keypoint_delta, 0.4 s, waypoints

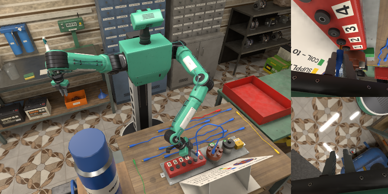R -628 888 1093, 0 100 0, 99 -1 -15, 17. L 263 1021 644, 69 71 -11, 16 0 99, 15. Base. Camera 1128, -2 65 76, 100 3 0

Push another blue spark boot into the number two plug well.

R500499500 L500510501497501485501501513 B500500500
